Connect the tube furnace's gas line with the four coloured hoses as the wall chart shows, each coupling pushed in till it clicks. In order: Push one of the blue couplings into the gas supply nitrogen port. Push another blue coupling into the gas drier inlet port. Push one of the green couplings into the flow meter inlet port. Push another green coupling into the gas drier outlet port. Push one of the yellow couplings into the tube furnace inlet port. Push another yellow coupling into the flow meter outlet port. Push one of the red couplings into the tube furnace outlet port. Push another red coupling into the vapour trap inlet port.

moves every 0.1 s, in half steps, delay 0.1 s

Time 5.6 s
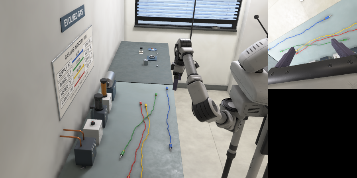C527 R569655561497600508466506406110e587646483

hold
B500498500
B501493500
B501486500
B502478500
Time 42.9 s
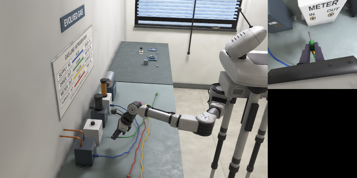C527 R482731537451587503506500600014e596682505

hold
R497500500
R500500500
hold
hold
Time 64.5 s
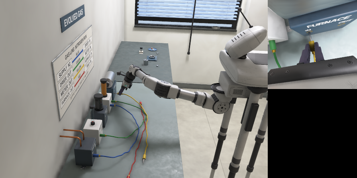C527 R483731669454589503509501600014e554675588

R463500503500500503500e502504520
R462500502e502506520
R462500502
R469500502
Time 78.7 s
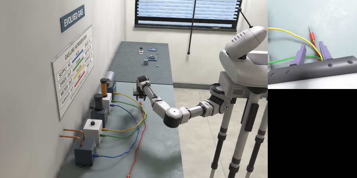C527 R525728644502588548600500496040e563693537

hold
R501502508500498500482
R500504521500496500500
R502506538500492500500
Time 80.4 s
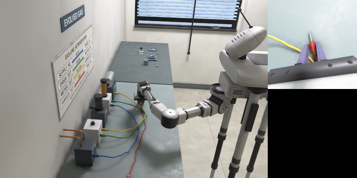C527 R525742654499588548600500503022e560699543

R500500500
hold
hold
hold
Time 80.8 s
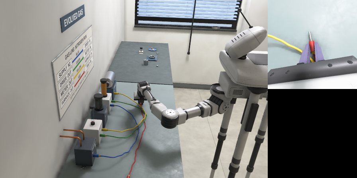C527 R525742654499588548600500503014e560699543

hold
hold
R500490500500498500500
R500480500500494500500
R496464505500488500500e497470500
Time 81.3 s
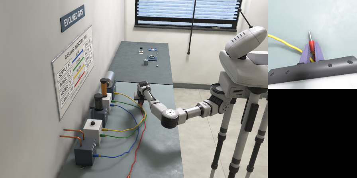C527 R525742654498588548600500504014e560698543

R491454511500480500500e496462507
R484448518500470500500e493454518
R479452527500460500500e492456522
R474454533502452501500e490448533
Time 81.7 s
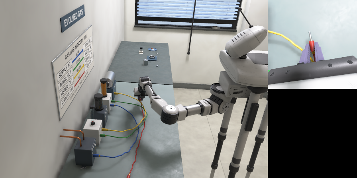C527 R523733656492588547598500518014e560691544

R472458536502448501500e490446539
R470462538500448500500e488448551
R469468539500446500500e488452561
R467478538500446500500e489456565
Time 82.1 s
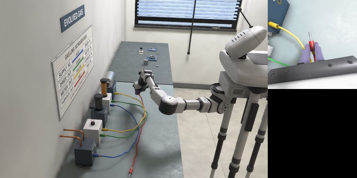C527 R517724663475588541586500552014e557680553

R468488541500446500500
R466496542502446501500
R465506544502446501500
R464514545500448500500e493492589
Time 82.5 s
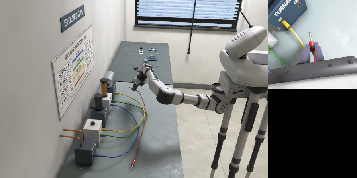C527 R510721671461588528559501580014e555673567

R463520547500452500500e496496594
R460526550500458500500
R458530549500464500500
R459530541500472500500
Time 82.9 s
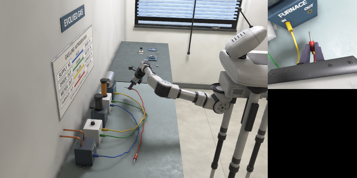C527 R502725681454588513528501596015e554673587

R463524531502478501500
R472516518502484501500
R482508508500490500500
R492502503
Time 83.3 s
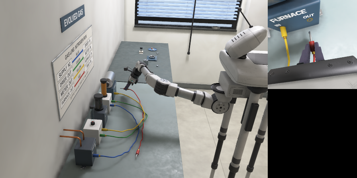C527 R495730688452588505511501599015e555678601

hold
hold
R496500502
R490502505
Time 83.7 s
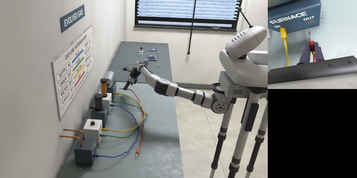C527 R494730688452588504509501600015e555678602

R487502510
R480502512500498497500
R478500510
R478500507
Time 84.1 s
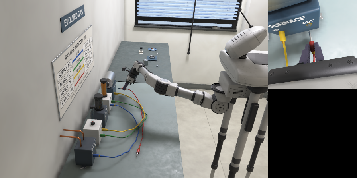C527 R491731690453588503509501600015e556679606

R476500503
R472500502500500503500e506500518
R469500502
R466500503500500503500
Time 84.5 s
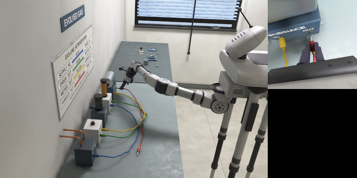C527 R486731691453588503509501600015e557681610

R463500503
R459500502502500504500
R462502502
R467502501
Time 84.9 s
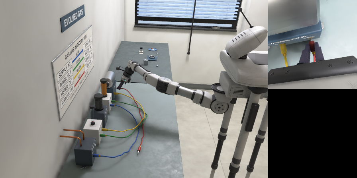C527 R481731692454589503509501600015e559682616

R477502502
R482502500
hold
hold
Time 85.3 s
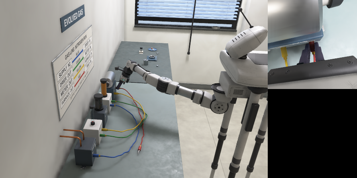C527 R479731692454589503509501600014e559683618

R490500499502500504500
R498500499500500500519
R500500500
hold
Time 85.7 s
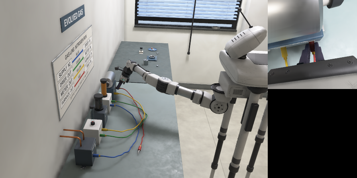C527 R479730692455589503509501600014e559683617

hold
hold
hold
R501498498500500500507
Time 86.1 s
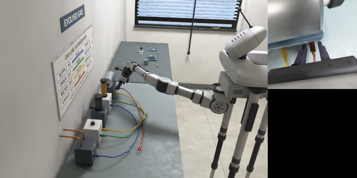C527 R479731692454589503509501600033e559683617

R504492498
R510484498500498500500
R525472492500492500500
R541464480500488500500e491462458
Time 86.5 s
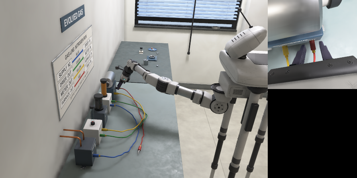C527 R480728691454589502508501600040e559682616

R556462459500482500500
R566468435500478500500
R564480413500474500500
R553490392500470500500e491468397
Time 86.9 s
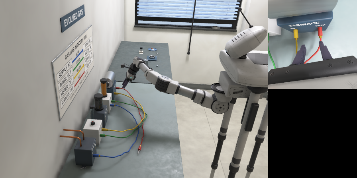C527 R492721681453588496494501600040e556674603

R539500378498468499500e498472395
R528506369500468497500e502478393
R524508365500468497500e507484393
R522508364498470499500e515482397
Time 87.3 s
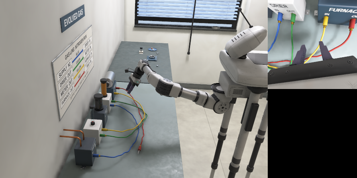C527 R500721656455588486472501596040e555668581

R524506365498470499500e521486399
R524506365498468499500e526486401
R522508364498468499500e531492403
R522508364498468499500e537492405
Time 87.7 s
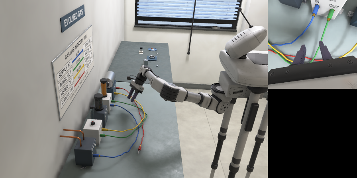C527 R505723628459588476452501588040e559665560

R524508365500468500500e542494407
R524506365500468500500e548494410
R524506365498470499500e553494414
R522506366498470499500e557496418
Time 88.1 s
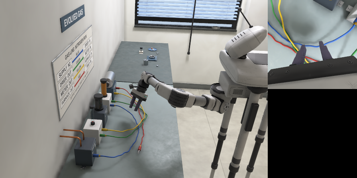C527 R510724600465588468434501575040e568663540

R524506368500468500500e561498423
R524506368500468500500e564498428
R524506368498470499500e567498434
R525508369498470499500e566500441
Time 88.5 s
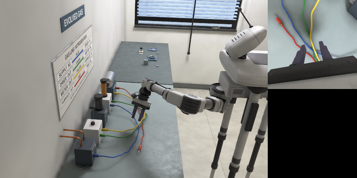C527 R516725572473588461419501558040e581663523

R524508373500470500500e564504447
R523508380500470500500e560502454
R520510396500472500500e550502466
R516510414498476499500
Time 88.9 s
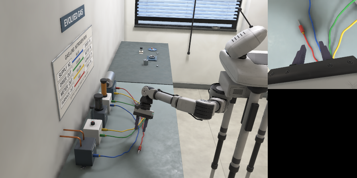C527 R521727546482588456408501540040e595663511

R512506439498482499500
R507504464500490500500
R503502484499496502500
hold
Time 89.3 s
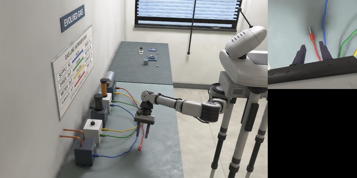C527 R523728535487588455404501529040e601664507

hold
hold
R497510495500498500495
R495522488500494500500
R490540478501490498500
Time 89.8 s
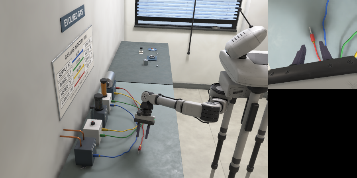C527 R523729535487588454404501529040e601665507

R488552471500490500500e490524497
R489552472500492500500e493522496
R493542478e497522495
R495526485e502514494
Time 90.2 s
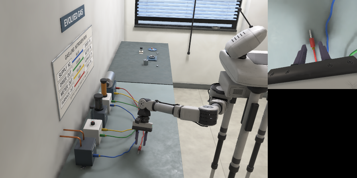C527 R521738529491588453403502522035e599669506

R499516492
R500506497
hold
R500500500500500500465
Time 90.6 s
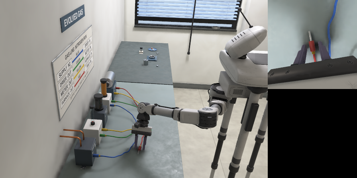C527 R520742527491588453402502522035e599672506

hold
hold
hold
hold
hold
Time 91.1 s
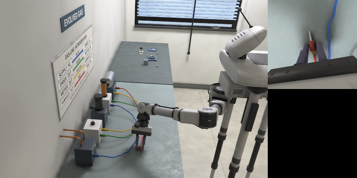C527 R520742527491588453402501522017e599672506

hold
hold
R500490500500502500500
R499480502500504500500
R495464506500512500500
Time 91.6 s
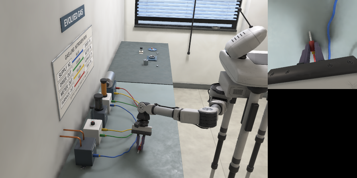C527 R520741527490588453403502523014e599671506

R490454515500520500500
R481448528500530500500e506474505
R473450540500540500500e499474510
R466454552500548500500e498480509
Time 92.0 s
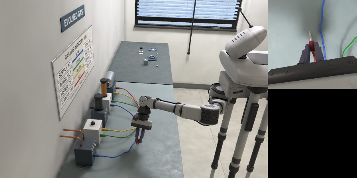C527 R517732532483588456408502539014e601667506

R463458558500552500500e489508504
R461464561500554500500e486526498
R459470563500554500500
R460480566500554500500
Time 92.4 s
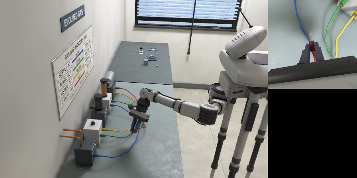C527 R509723544468588466429502570014e599668507

R461490567503554500500
R459500570503554500500
R457508569500552500500e470518514
R457514571500550500500e467518517
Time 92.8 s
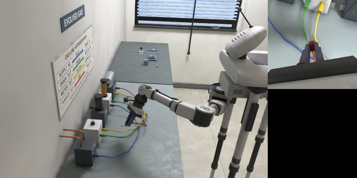C527 R501722558458589481461501592014e594672509

R459518570500548500500e466522518
R456526567502542501500e461532522
R454532563502536501500e457534526
R459530551500528500500e462526526
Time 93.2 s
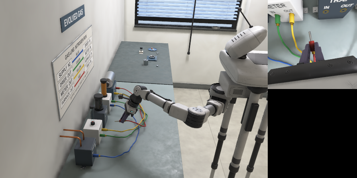C527 R491726572454589496493501600014e586676513

R463524537500522500500e469518524
R473514522502514501500
R482506511502508501500
R492500503500504500500
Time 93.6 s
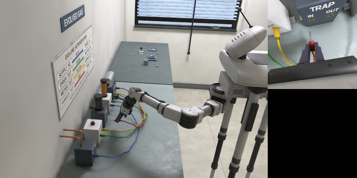C527 R485731579454589503508500600014e580681518

hold
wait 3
R497500503
R492500506
R485500511
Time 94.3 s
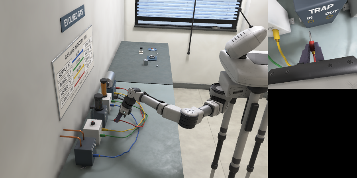C527 R484731580454589504509501600014e579681518

R481500513500500503500
R478500513
R478500507
R475500505
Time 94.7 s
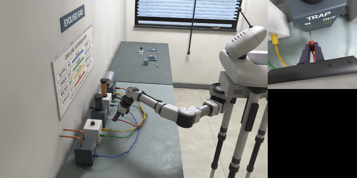C527 R480731582453588504509501600014e576682521

R473500503
R470500504500500503500
R466500503
R463500503e486500520
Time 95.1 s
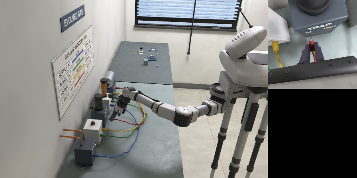C527 R475731583453588504509501600014e573683525

R463500503e485498521
R466500503
R475500502
hold
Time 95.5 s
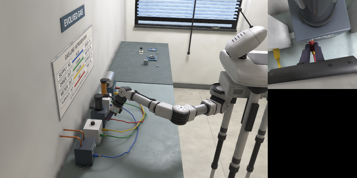C527 R470731583454589504509501600014e570683529

hold
R490500499502500504500
R498500499500500500519
R500500500
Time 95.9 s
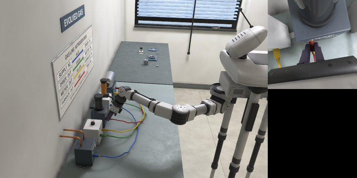C527 R470731583454589504509501600014e570683529

R500500500
hold
hold
hold
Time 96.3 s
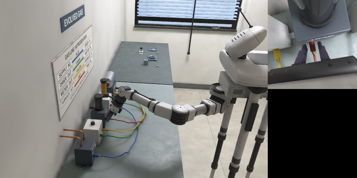C527 R469731583455589503509501600033e569683529

hold
R503492500
R511482499500500500540
R527464497500500500540
R544450495500500500540e526466475
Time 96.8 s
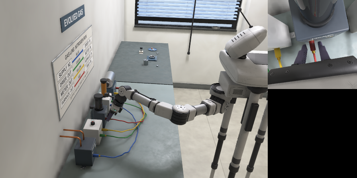C527 R471729583454589504509501600033e570682528

R565434495500500500540e540456466
R582426494500500500540e551452459
R594424491500500500540e559454456
R600424491500500500539e562454458
